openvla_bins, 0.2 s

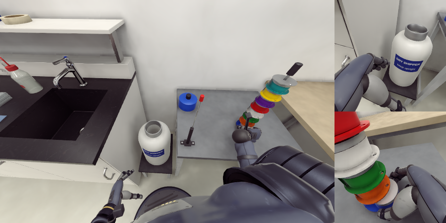R 483 102 684, 20 -11 97, 96 20 -18, 69, tips 15 5 125, 24 88 125, 7 89 125, -10 41 60, -22 40 54. L -151 343 531, 55 25 80, 52 64 -56, 96, tips 15 12 123, 21 -106 124, 4 -106 125, -13 -107 122, -28 -104 102. Base. Head -21 49. Camera 1057, 0 -66 -75

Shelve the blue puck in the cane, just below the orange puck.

126 136 121 137 129 127 139 128 137 128 128 118 128 128 118 128 128 127 133 129 127 131 128 128 128 128 128 128 255 128 128 128 128 128 128 128 128 128 128 128 128 128 128 128 128 128 128 128 128
